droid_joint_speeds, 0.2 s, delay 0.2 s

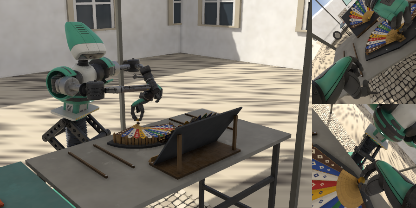R joints 101 18 -94 69 123 -107 -120, 472 -53 91, 2 -1 -100, -100 8 -2, 14, tips 15 32 124, 24 62 126, 6 61 125, -10 43 56, -22 42 51. L joints 90 79 -77 132 72 -62 33, 456 202 120, 0 0 -100, -91 41 0, 17, tips 17 -24 107, 17 -69 108, 7 -43 74, -10 -40 66, -21 -39 60. Torso joints 205. Base. Camera 1425 -1797 757, -41 87 -28, 90 43 -1

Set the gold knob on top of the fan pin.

[-0.02, 0.00, -0.01, -0.02, -0.02, 0.01, -0.02, 1.00, 0.001, -0.015, 0.005, 0.004, 0.008, 0.003, 0.003, 0.012, 0.002, 0.000, 0.000, 0.000, 0.000, 0.000, 0.000, 0.00, 0.00, 0.00, 0.00, 0.00, 0.00, 0.00, 0.82, 0.000, 0.000, 0.000, 0.000, 0.000, 0.000, 0.000, 0.000, 0.000, 0.000, 0.000, 0.000, 0.000, 0.000, 0.000, 0.000, 0.000, 0.000, 0.00]
